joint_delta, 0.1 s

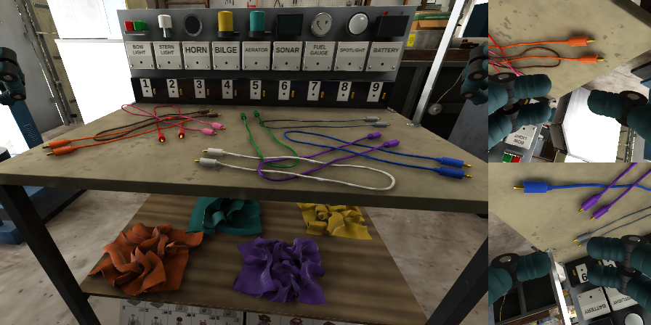R joints 28 59 6 132 43 -87 -30, 499 -340 122, 68 0 -74, 27 93 25, 25, tips 0 -22 130, 12 20 130, -12 20 130. L joints 28 59 7 132 43 -86 -31, 500 341 120, 67 -1 -74, -26 93 -25, 26, tips 0 22 130, 12 -21 130, -12 -21 130. Torso joints 415. Base. Head 0 29. Camera 187 -1 193, 88 0 -47, 0 -100 0

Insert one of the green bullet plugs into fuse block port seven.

R502500498498499499500500t500500500i500500500m500500500 L501500499498500501499499t500500500i500500500m500500500 B542510486
